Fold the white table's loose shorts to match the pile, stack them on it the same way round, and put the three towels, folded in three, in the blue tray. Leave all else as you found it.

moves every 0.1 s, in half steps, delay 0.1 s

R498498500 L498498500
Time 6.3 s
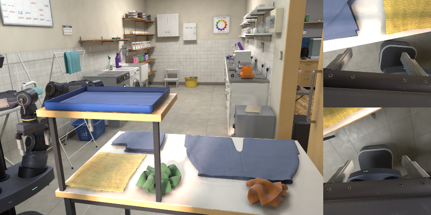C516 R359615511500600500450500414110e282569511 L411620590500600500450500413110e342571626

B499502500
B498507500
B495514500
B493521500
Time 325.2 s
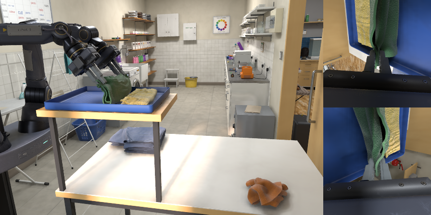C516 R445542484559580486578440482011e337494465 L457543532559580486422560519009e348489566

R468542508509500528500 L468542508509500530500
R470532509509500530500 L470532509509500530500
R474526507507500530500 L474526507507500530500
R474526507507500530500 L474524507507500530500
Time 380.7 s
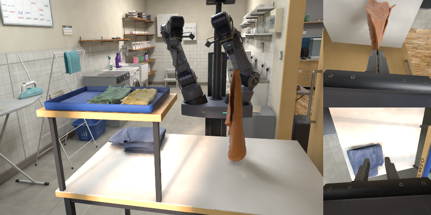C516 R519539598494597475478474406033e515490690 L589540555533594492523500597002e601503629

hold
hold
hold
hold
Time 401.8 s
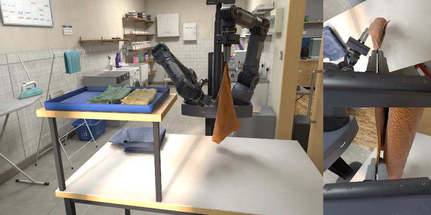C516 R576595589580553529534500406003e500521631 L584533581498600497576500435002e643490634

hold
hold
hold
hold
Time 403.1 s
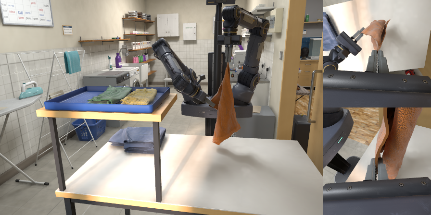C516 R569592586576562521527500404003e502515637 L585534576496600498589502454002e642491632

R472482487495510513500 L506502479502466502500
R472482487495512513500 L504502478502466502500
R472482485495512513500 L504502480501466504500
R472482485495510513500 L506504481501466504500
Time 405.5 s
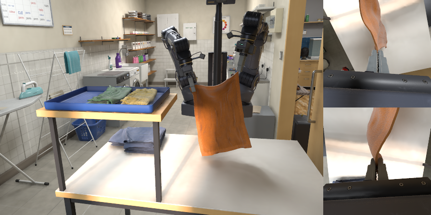C516 R539566561524596483488486402003e516498648 L590543547476597495561519577002e637496621

R489474482497508516500 L506510479504482513500
R490474480499508516500 L504510478504482513500
R490474478499508518500 L506512481504480513500
R492474478497508518500 L504510480501480514500
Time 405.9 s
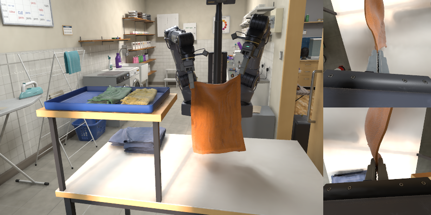C516 R537561556511598481483482403003e521498646 L591545542469595494547521585002e639497619

R492474480497508518500 L506510481502482513500
R491474482497508516500 L503508482502484513500
R493476482499508514500 L503510482502484513500
R495480485498506512500 L505506487502486511500
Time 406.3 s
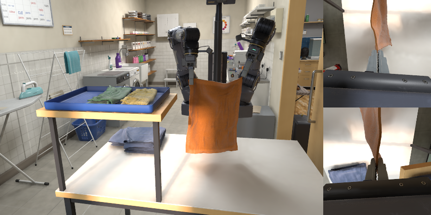C516 R535556551497598479480478404003e526499642 L592547537461591490533524591002e641498617

R498484487498504512500 L504504489503488507500
R495486493499504508500 L501504492501490504500
R495490495499504506500 L501502496501494504500
L500500500
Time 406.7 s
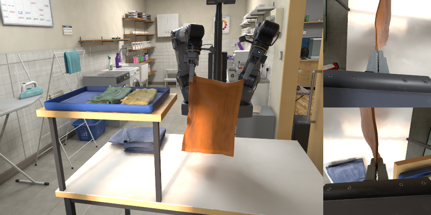C516 R534552548489597478478476405003e529500639 L593549534456589488523524594002e642498617

hold
hold
hold
hold
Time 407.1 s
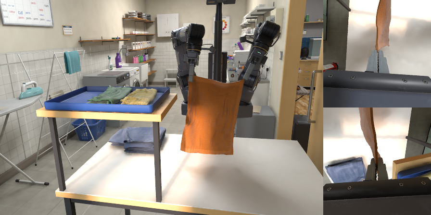C516 R534552548487597478478476406003e530500638 L593549534455589488522524595002e643498616

hold
hold
hold
hold
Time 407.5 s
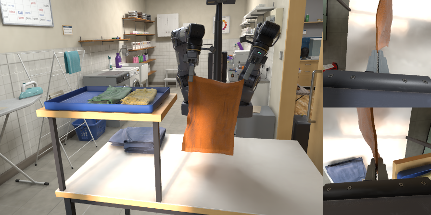C516 R534552548487597478478476406003e530500638 L593549534455589488522524594002e643498616

hold
hold
hold
hold
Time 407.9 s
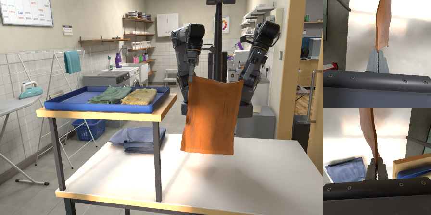C516 R534552548487597478478476406003e530500638 L593549534455589488522524594002e643498616

hold
hold
hold
hold
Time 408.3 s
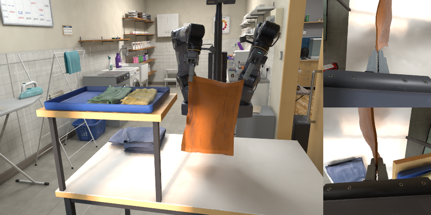C516 R534552548487597478478476406003e530500638 L593549534455589488522524594002e643498616

hold
hold
hold
hold
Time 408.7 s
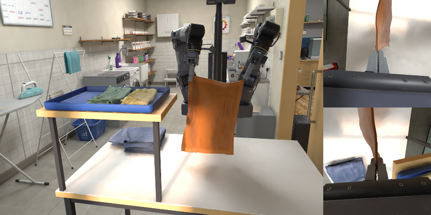C516 R534552548487597478478476406003e530500638 L593549534455589488522524594002e643498616

hold
hold
hold
hold
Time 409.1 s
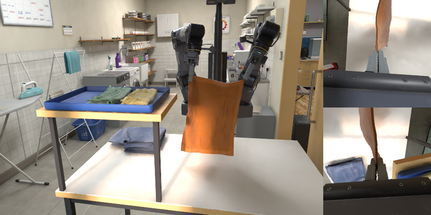C516 R534552548487597478478476406003e530500638 L593549534455589488522524594002e643498616

hold
hold
hold
hold
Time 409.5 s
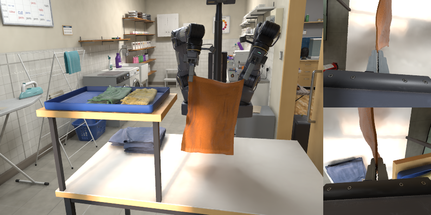C516 R534552548487597478478476406003e530500638 L593549534455589488522524594002e643498616

hold
hold
hold
hold
hold
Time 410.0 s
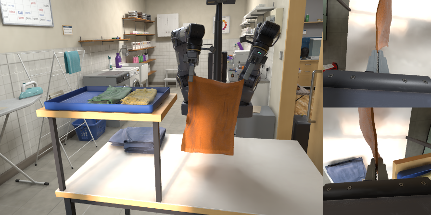C516 R534552548487597478478476406003e530500638 L593549534455589488522524594002e643498616

hold
R501502496 L501500496498498500500
R500506490498500500500 L500504488496498501500
R500514480496500501500 L502508476496500501500
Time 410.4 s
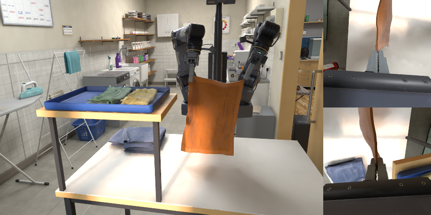C516 R534553547487597478478476406003e530501638 L593550533456589487522525594002e643498616

R499520471494500501500 L502512468494500501500
R501532474494500501500 L504526476494500501500
R501540484494500501500 L505536493496500501500
R505542507 L507540516
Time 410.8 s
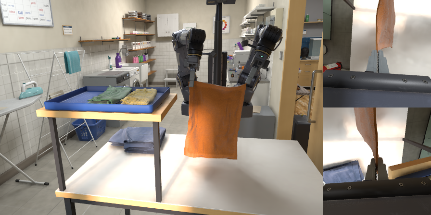C516 R534558541487596475478472406003e530503635 L594554527455588484522528593002e642501613

R507540530 L507538536
R508538544500500500500 L508536546
R510534547 L508534546502500500500
R508536546502500500500 L508536546
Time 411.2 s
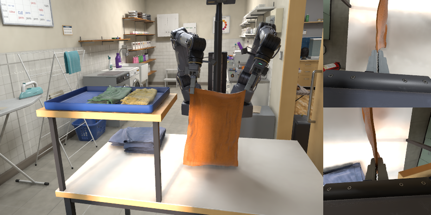C516 R535567547487596474478471407003e529501638 L595563534455588483522529593002e646498617

R506538544 L508536544502500498500
R508538544502500498500 L508538546502500498500
R508538544504500499500 L508538544504500499500
R506540544504500499500 L508540542
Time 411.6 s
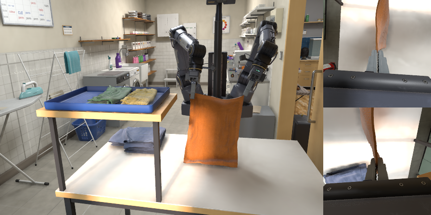C516 R537576556487596475478473406003e527498644 L597571544455588485522527594002e649495622

R507542540504500499500 L509540540504500499500
R507542540 L508542542
R509542540504500499500 L509542540504500499500
R508542542 L509542540e499498506
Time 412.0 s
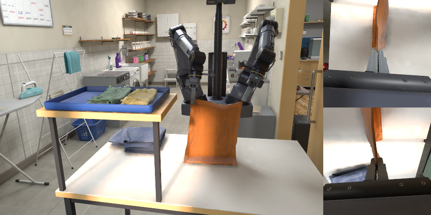C516 R538585564488597478478475406003e527496646 L598580552455589488522524594002e651494625

R506542542504500499500 L507542540504500499500
R506542542 L506542542
R507542540504502499500 L509542540504500499500
R509542540504500499500 L509542540504500499500
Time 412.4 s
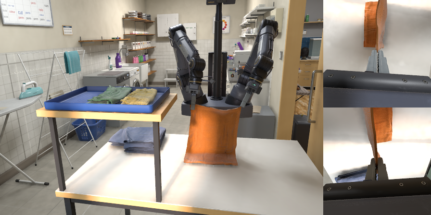C516 R540594573488597480478478405003e526496648 L600590560456589490523522595002e652494626

R509544540506500499500 L507544540506498499500
R507544540506500499500 L507544540506498499500
R509544540507500497500 L507544538506500499500
R509542540505500497500 L509542538505500497500
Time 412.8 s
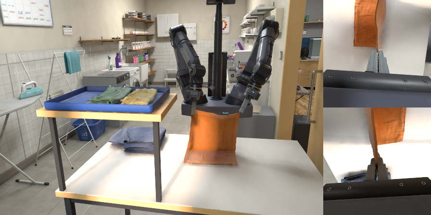C516 R541604581489598484478482404003e527496647 L601599568457590494522517596002e653494625

R508542542506500499500 L509544540505500497500
R506544542506500499500 L509544540506500499500
R507544540506500499500 L507544538506500499500
R509544540507500497500 L507544538506500499500
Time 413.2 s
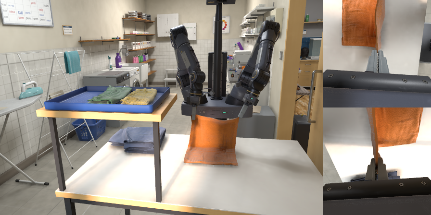C516 R543613589490599489478487403003e528497645 L603609576458591498522513597002e653496623

R509542540507500497500 L509544540507500497500
R507542540506500499500e518510479 L509544538507500497500
R507542540506500499500 L507544538506500499500
R508538534504500499500 L506538534504500499500
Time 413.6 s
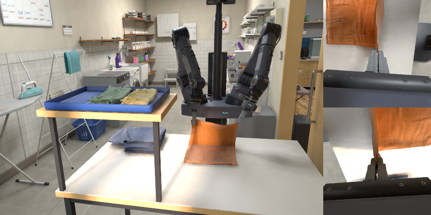C516 R544623597491599493478491403003e530499641 L604618584459591502523508597002e653498618

R507532530504500499500 L507532530504500499500
R506522523 L504522521
R503514517502500498500 L503514517502500500500
L502506509
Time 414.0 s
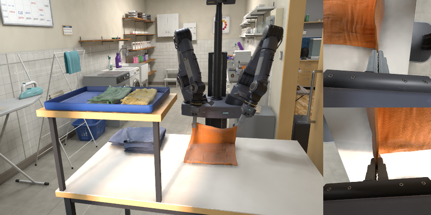C516 R546629603492600496478494403003e533501637 L605625589459591504523506597002e654501614

R499502504
hold
hold
hold
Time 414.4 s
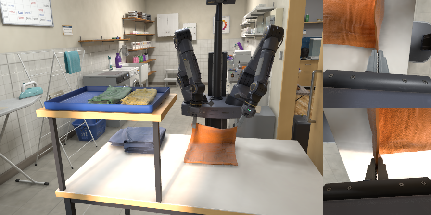C516 R545630603492600496478495403003e533502636 L606625590459591504523505597002e654502613

hold
L498498502
hold
hold
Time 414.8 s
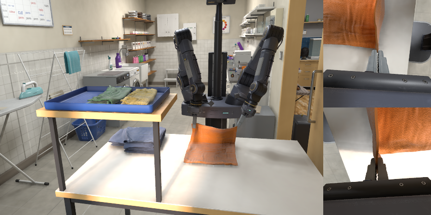C516 R545630603492600496478495403003e533502636 L605625590459591504523506597002e654502613

hold
R497500495504500499500 L497500493502500498500
R494500487506500499500 L493502482505500495500
R490502478511500498500 L489504471509500494500e459508482
R489504471513500496500 L486506467511500494500e455514477
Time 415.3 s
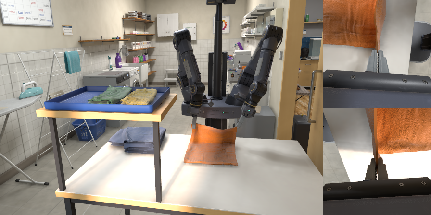C516 R545630602492600499477497403003e532503635 L605626588460592506523503597002e652502612

R488506467513500496500 L487508463511500494500
R488508467513500496500 L487510463512500492500
R489512470515500497500 L487514463512500492500
R489514470513500496500 L486516465512500492500
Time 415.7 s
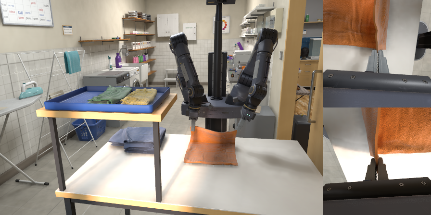C516 R542631594495600508478507403003e526509630 L602628579465593514523494597002e643506607

R489516470513500496500 L490520466512500492500
R489518471513500496500 L490522468512502490500
R491520472513500496500 L489526470512502490500
R491522472513500498500 L489528470512500490500
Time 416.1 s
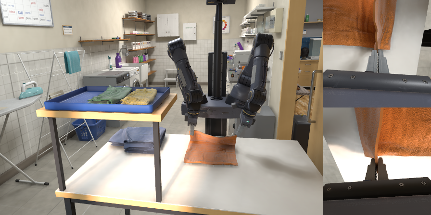C516 R540635588497598519478518404003e523517623 L600632572471593523523483596002e635513600

R491522474513500498500 L491530472512500492500
R490524476513500496500 L491532474510502492500
R492526478513500496500 L492532476510502492500
R492528480511500498500 L492534478512502492500
